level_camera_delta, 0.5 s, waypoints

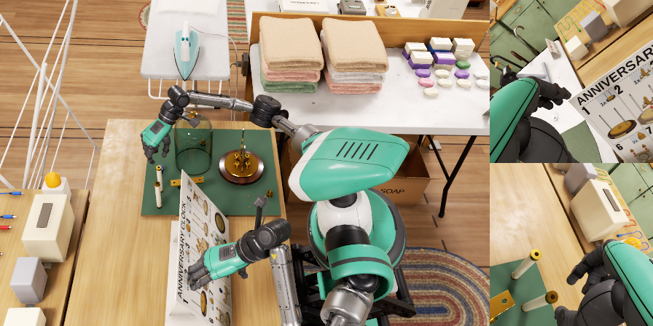R -200 1159 1075, 1 100 0, -73 1 -69, 17, tips 15 24 124, 15 70 126, 7 43 74, -9 40 66, -21 39 59. L 13 997 562, 0 100 0, 100 0 4, 96, tips 15 12 123, 21 -106 124, 4 -106 125, -13 -107 122, -28 -104 102. Base. Camera 1336, 5 73 68, 100 -7 0

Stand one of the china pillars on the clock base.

R497508501501501501499t500500500i500500500m500499499r500500500l500500500 L502405500500500501500 B500500500
